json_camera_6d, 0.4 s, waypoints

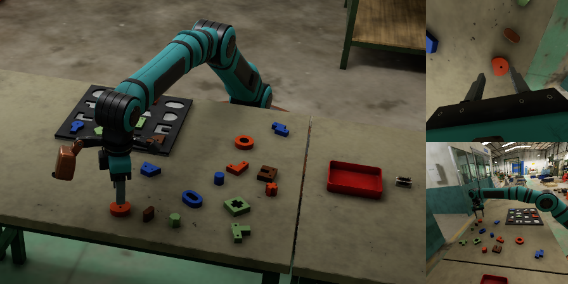R -224 118 1588, -6 83 56, 22 55 -80, 53. Camera 1040, 6 -83 -55
{"arm": {"position": [-0.224, 0.118, 1.588], "rotation": [0.973, -0.073, 0.220, 0.223, 0.554, -0.802], "gripper": 0.053}}

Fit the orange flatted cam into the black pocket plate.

{"arm": {"position": [-0.223, 0.154, 1.599], "rotation": [0.977, -0.063, 0.202, 0.203, 0.550, -0.810], "gripper": 0.053}}
